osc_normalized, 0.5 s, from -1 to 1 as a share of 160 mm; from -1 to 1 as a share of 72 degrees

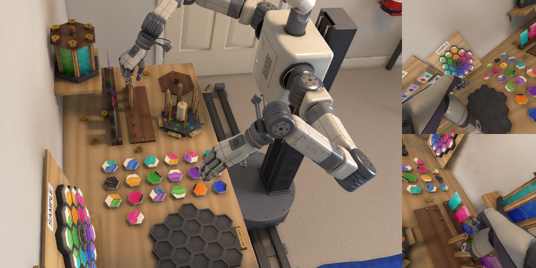R 619 -53 161, -1 0 -100, 86 50 -1, 16, tips 15 25 124, 15 69 126, 6 43 74, -10 40 66, -21 39 60. L 430 499 308, 0 0 -100, -100 0 0, 96, tips 15 12 123, 21 -106 124, 4 -106 125, -13 -107 122, -28 -104 102. Base. Camera 732 1134 1197, -22 -64 -74, -97 21 11

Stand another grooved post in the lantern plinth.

[0.052, -0.012, -0.012, 0.000, 0.000, 0.000, 0.67, 0.000, 0.000, 0.000, 0.000, 0.000, 0.000, 0.000, 0.000, 0.000, 0.000, 0.000, 0.000, 0.000, 0.000, 0.000, 0.000, 0.000, 0.000, 0.000, 0.000, 0.000, -1.00, 0.000, 0.000, 0.000, 0.000, 0.000, 0.000, 0.000, 0.000, 0.000, 0.000, 0.000, 0.000, 0.000, 0.000, 0.000, 0.000, 0.000, 0.000]
